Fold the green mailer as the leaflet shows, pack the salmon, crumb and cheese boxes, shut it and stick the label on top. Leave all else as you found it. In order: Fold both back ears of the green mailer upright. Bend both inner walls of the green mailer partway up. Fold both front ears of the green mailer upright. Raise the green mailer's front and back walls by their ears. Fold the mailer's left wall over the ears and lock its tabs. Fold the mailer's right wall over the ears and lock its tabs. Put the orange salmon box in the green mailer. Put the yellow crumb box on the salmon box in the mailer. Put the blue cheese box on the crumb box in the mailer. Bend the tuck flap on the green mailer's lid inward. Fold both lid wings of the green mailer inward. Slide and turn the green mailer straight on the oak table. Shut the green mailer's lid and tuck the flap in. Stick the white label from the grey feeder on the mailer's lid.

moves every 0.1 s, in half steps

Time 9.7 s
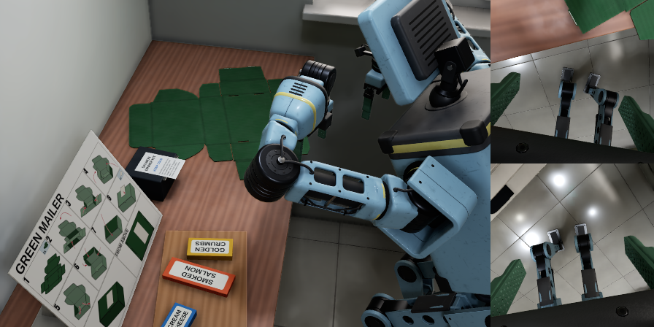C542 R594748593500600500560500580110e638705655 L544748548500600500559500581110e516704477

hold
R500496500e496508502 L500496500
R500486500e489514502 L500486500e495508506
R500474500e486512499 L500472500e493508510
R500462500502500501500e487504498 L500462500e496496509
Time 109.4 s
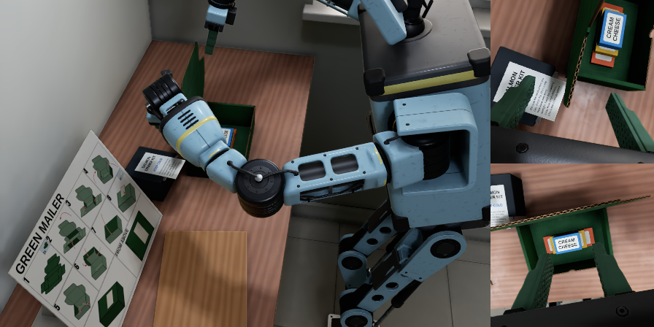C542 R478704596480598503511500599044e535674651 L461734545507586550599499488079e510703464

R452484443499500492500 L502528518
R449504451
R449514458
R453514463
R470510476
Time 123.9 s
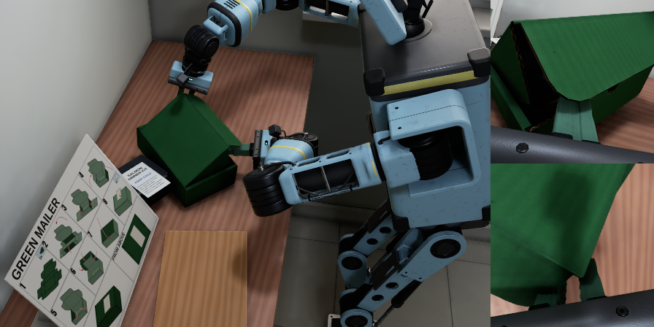C542 R457753591472596496404472508013e529684643 L488756555401508509509499600000e515723484

R499500502500500500500 L499500502500500500500
R497476508
hold
hold
hold
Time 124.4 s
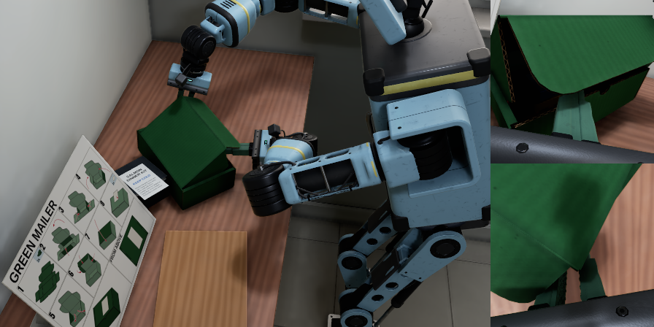C542 R458753591476597492403477508014e529684644 L488756555401508509509499600000e515723484

hold
R490512503509504511500
R486552505519508528500
R485588504528512543500
R487578501525510538500
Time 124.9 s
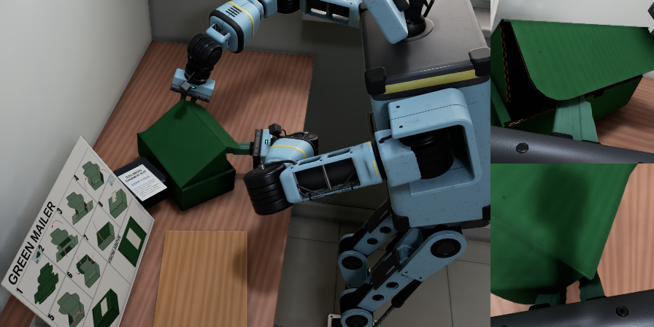C542 R457759592466594497406466508014e529686644 L488756556401508509509499600000e515723484

R489552502
R488504499514506518500
hold
hold
L500502500
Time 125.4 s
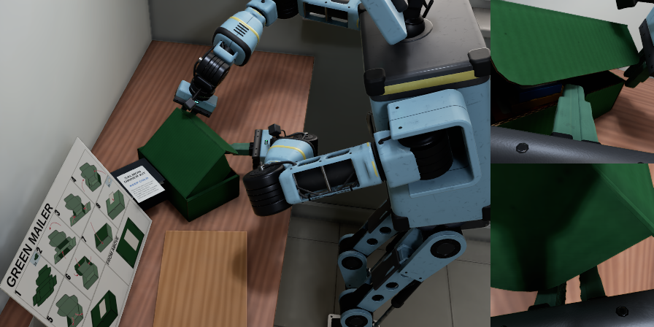C542 R456765592455589506411455508014e528688642 L488756555401508509509499600000e515723484

R498502503 L506502499
R496500522 L540498496e515532493
R492502539500496500500 L574494489500500497500e530560482
R487504528493480500500 L579502469497500483500e536566457
R484508501486466499500 L565514448496500468500e538556434
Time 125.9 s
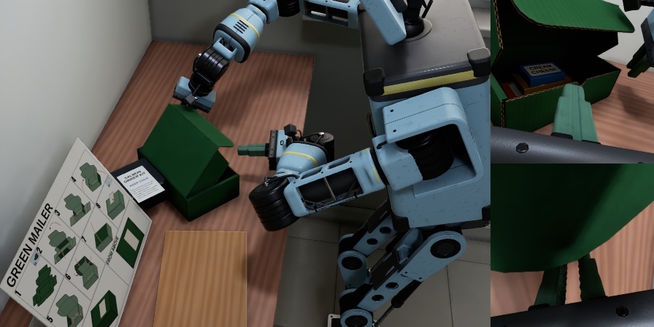C542 R455765597455589502411455503014e530689646 L500756552401514509509499600000e520733480

R485510484483458500500 L541526433494502456500e540548413
R485510477482456502500 L524532429494502451500e542538404
R486510478482456502500 L515534425495502449500
R485508479482456502500 L508534427496500450500
R486510478483456500500 L484536434495500462500
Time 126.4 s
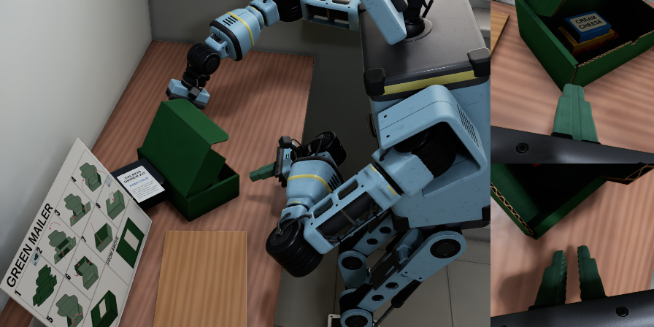C542 R451768592461587470415454475014e533696649 L507764533417555508510500599000e530740455

R486510478483456500500 L457538444498500476500
R488510479483456500500 L438534456500500490500e505470439
R490510480482456502500 L439528466e502472457
R492508480482456502500 L463516483
R493506483484460501500 L486504495500500500500
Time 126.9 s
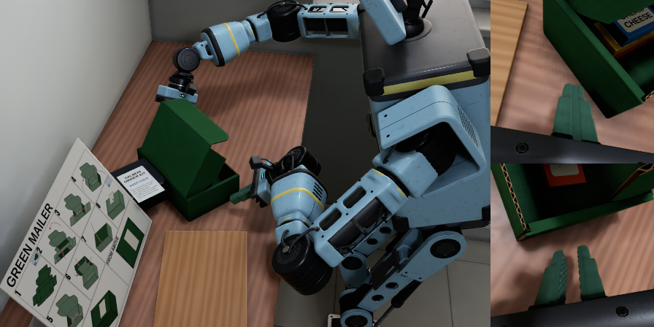C542 R448771586480580443429448452014e530708640 L494772522424564508510500599000e531734441

R497506488490474500500
hold
hold
R500502503
R502502501 L499502502
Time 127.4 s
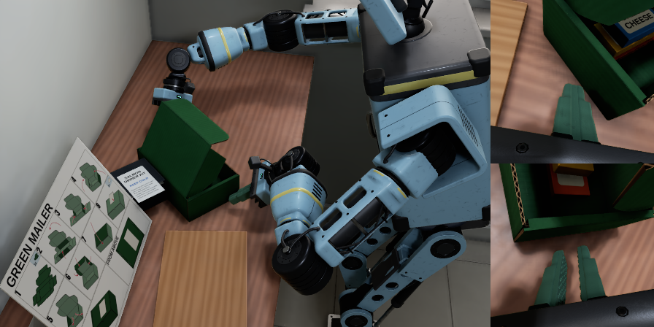C542 R448771584487577438435446446014e528710634 L494772522424564508510500599000e531733441

R509502491500502500500 L490502507500502500500
R517502483500504500500 L479500515500504500500
R517502483e510494524 L480498518
R511500488 L488500513
R506498492 L494500508
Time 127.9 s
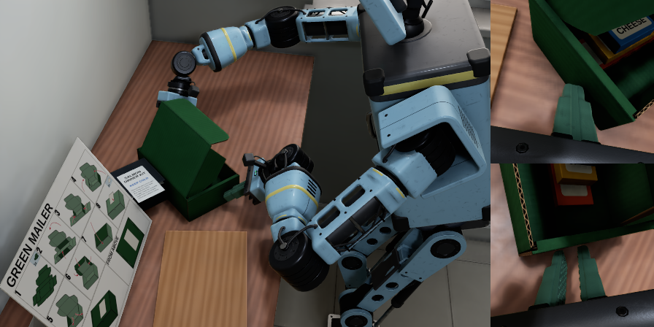C542 R451772581486577438434446448014e529710638 L491772526424564509512500599000e530733444

hold
R502502497500500500500
hold
hold
R506500499 L498500503500502500500
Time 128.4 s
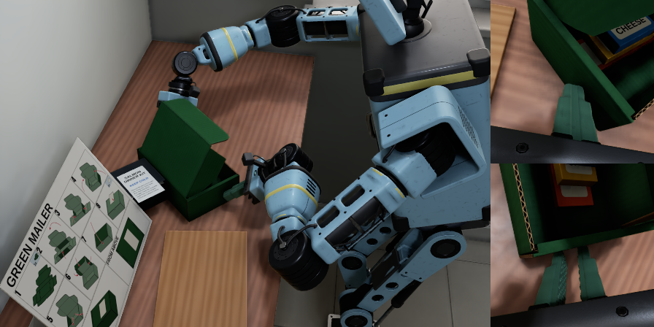C542 R451772581485577438434446448014e530710639 L491772526424564509512500599000e530734444

R513500502498504499500 L497500508500506500500
R522500511500508500500 L499500512500510500500
R529500521500512500500 L502500514502514501500
R539500531498516499500 L502500518502518501500
R549502538498520499500 L502500521500522500500
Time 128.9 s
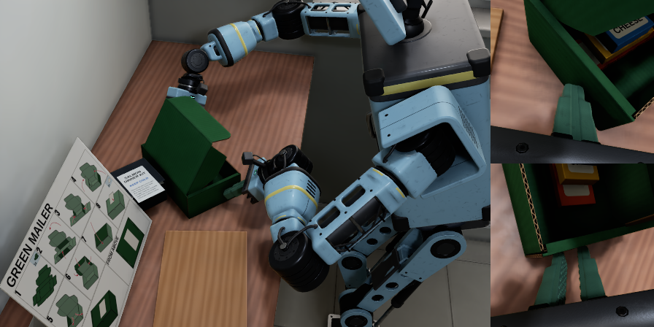C542 R455772585480578440431446453014e536708650 L491772527425564515519500598000e530732442

R555502540498522499500 L502500524500526500500e495480489
R556500538498522499500 L501500526503526500500
R555500537497522500500e551476559 L501500526503524500500
R555502537498522499500 L500500527500524500500
R556500535498522499500 L499500529500526500500
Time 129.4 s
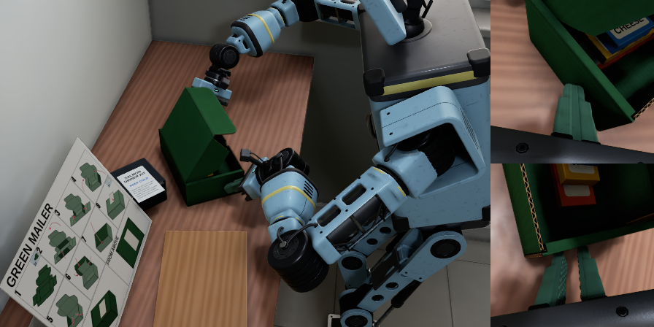C542 R470772598466577446422445471014e550703667 L491772534431565531541500591000e529728440

R554500534498522499500 L499500529502526501500
R554502531498522499500 L501500530502526501500
R554502531497522500500 L501500533500526500500
R552502530497522500500 L500498534501524498500e485480507
R552502530498522499500 L499498536501524498500e484480508
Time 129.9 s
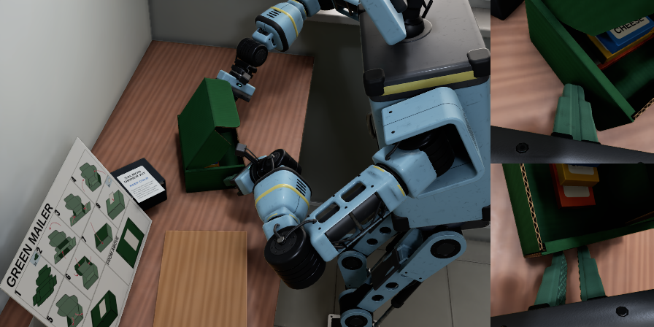C542 R483772607456576453418444487014e565699677 L491772540438565545559501581000e527724439

R552500530498524499500 L499498536502526501500e486482509
R550500526498522499500 L499498536502526501500
R545500523498520499500 L500500534502522501500
R537502517499516502500 L501500530503518500500
R526502512499512502500 L500498524501516498500
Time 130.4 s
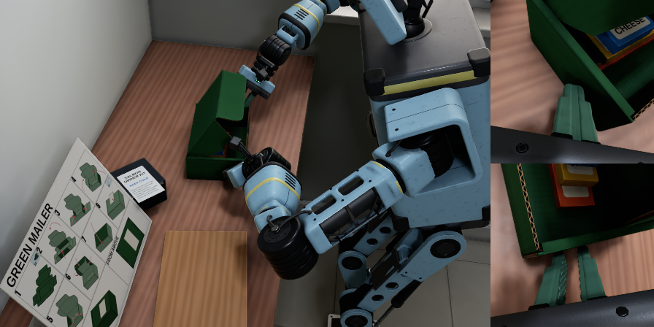C542 R497771616446576464417444505014e579699683 L490772548449565557575500566000e523721442

R518502506498508499500 L500498517500512500500
L502498511
R502500497
hold
hold
R492492524501500498486 L512492479503500502500
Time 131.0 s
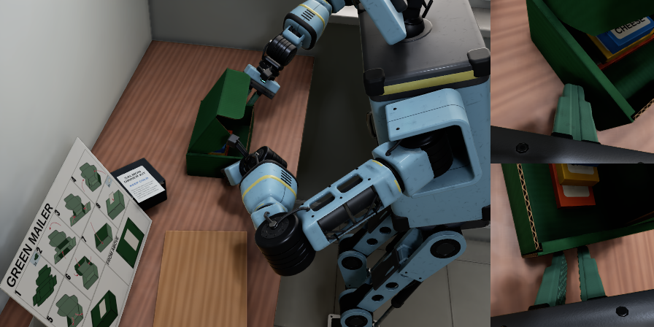C542 R499772618445576466417445509014e582699684 L490772550452565559578500563000e522719443

R478486551504500495500 L526484457505496504500
R445486552510504483500 L551470463509488509500e535520459
R415488532515506469500 L577454489514478515500e535548486
R397486519517506463500 L586446503519474518500e533568512
R397482517517506463500 L585444509518472520500e530576534
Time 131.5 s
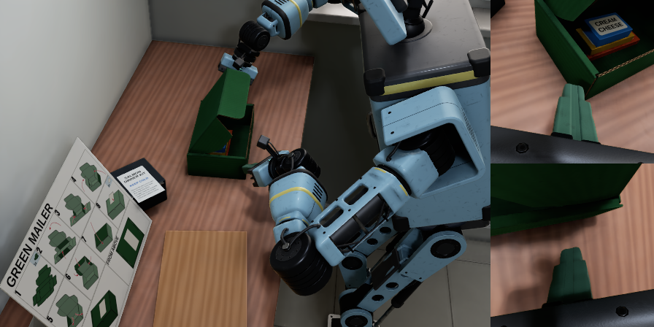C542 R486769627458587474410458507000e567696679 L503764544440556558570501571000e531728436

R407484509519506464500 L571448522516472519500e520576561
R414482502517506466500 L554450534514474518500e511572584
R429490478517506466500 L534458549513478517500e503562601
R448494443519506464500 L513464561509480514500e496548611
R467494412519506467500 L498468570506482512500e496532615
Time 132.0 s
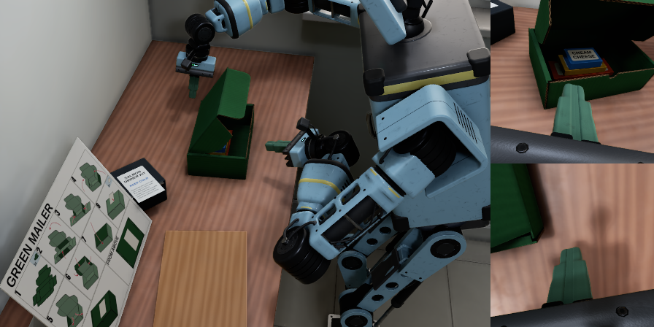C542 R463765626488599490401489508000e537693655 L517751553420537548552501585000e533745459

R489500399515506472500 L491472570506482512500e498520609
R503502401511504481500 L491472570506484512500e501510602
R507506409507502487500 L493474571505484511500e506506598
R507508419 L491474570505484511500e508500595
R508508427 L491474567506486509500e514500587
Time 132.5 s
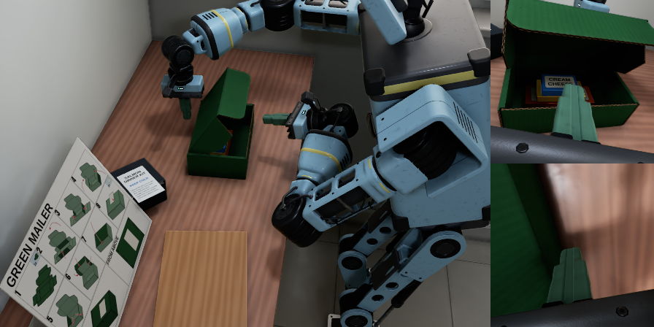C542 R461765598508600501401508512000e524693632 L515742574409525534536501593000e534748487

R506506447500500500500 L494480550504490508500e518506560
R502502477
L500498503
hold
R500502500
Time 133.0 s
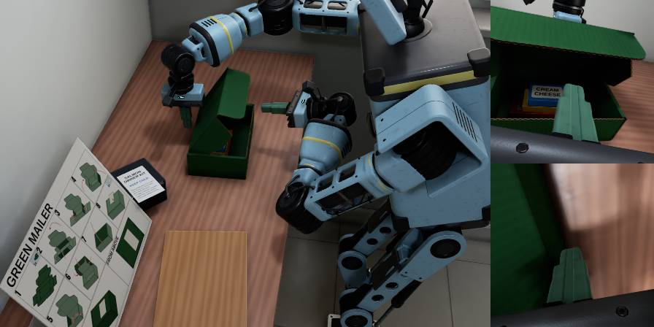C542 R462765592508600501401508512000e523693628 L514740580407521531531500595000e536749495

R504504501501500506500
R512508501502500511500
R513508499503500517500
R507506497502500518500
R500502500502500521500
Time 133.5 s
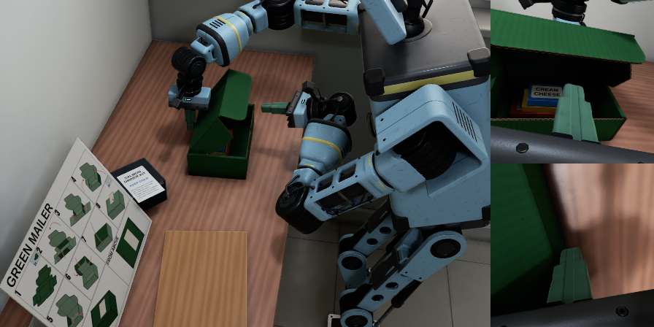C542 R464767591499600502401498511000e525693635 L514740580407521531532500595000e536749495

R499500502502500521500e510486524
R499498502502500521500
R499498502503500520500
R500500500503500520500
R497498500502500521500
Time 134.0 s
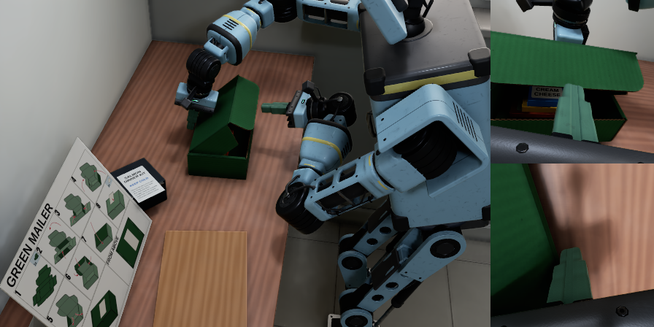C542 R463767592478597505403478511000e528690641 L514740580407521531532500595000e536748495

R497498500502500521500
R497498500502500521500
R497500500501500516500
R500502500500500507500
hold
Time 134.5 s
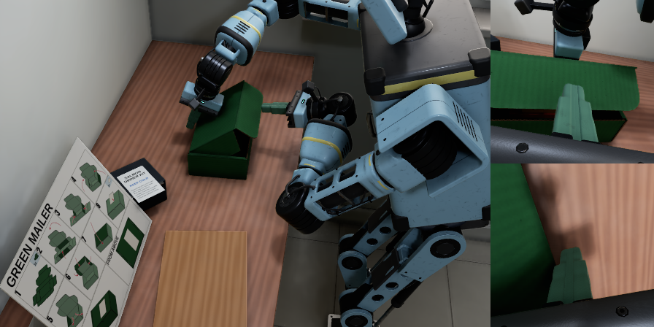C542 R463766591464593506407464510000e529689644 L514740580407521531532500595000e536748495

hold
L487520501
L476538500
L468542499
L469536502
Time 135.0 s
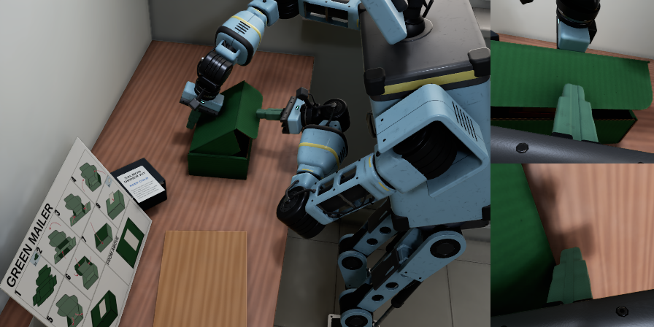C542 R463766591464593506407464510000e529689644 L510746580407521531532500595000e537749492

L466530503e493498490
L465524504e489494492
R497500500501500506500 L470518503
R497498500500500510500 L476514502
R499498502502500514500 L487518501
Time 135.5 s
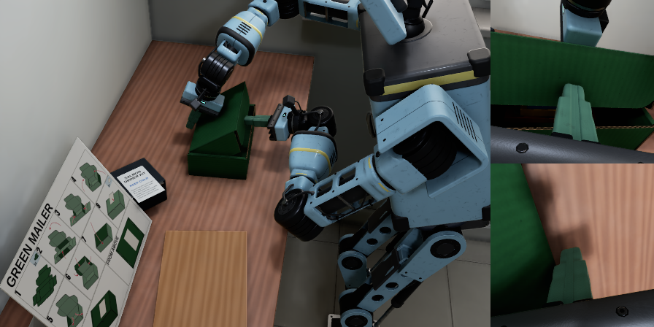C542 R463766591461592506409461510000e530689645 L502752581407521531532500595000e535749490

R499498502503500517500e503494507 L496522499
R499498502503500520500 L503522500
R497498500502500521500 L506520499
R497498500502500521500 L510516500
R499500502502500521500 L513514499
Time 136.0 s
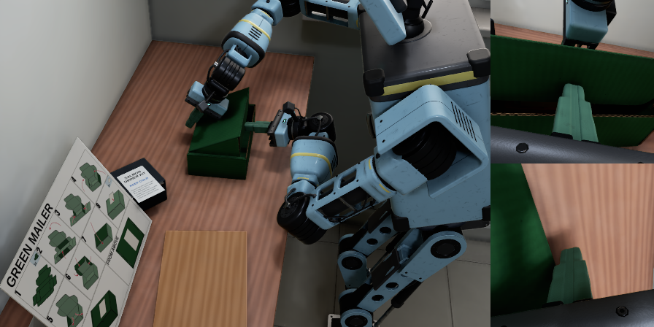C542 R462765591446584508416446509000e531689647 L503757581407521531532500595000e537751489

R499500502504500522500 L513510499
R499502502503500520500 L510506500
R502504501501500513500 L506502499
hold
hold
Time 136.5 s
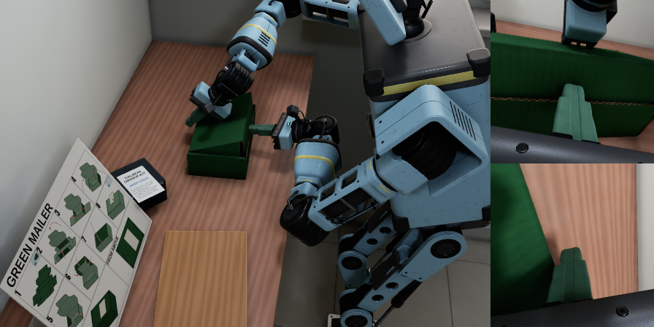C542 R462764591437577509423436508000e532691648 L506759580407521531532500595000e538752489

R500506503503500507500 L535492496500500500540e506502505
R499504502502500511500 L567482486500498500540e515508506
R499500502503498517500 L560474457497496493540e512510487
R499498502504498522500 L535470427496494485540e516518457
R499500502502500524500 L508468407496492482540e536532437
